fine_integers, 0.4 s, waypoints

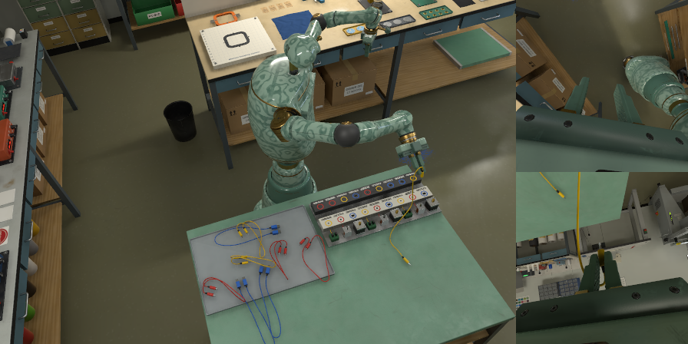R 606 -333 306, 44 -70 -56, 85 53 1, 9. L 360 499 265, 0 0 -100, -23 -97 0, 41. Base. Camera 330 -1488 1640, -21 61 -77, 97 22 -9
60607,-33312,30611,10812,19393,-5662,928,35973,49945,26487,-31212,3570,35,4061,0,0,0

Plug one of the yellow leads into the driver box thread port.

61574,-19738,21786,11973,20880,-4994,49,35949,49950,26488,-31216,3564,5,4061,21,12,1
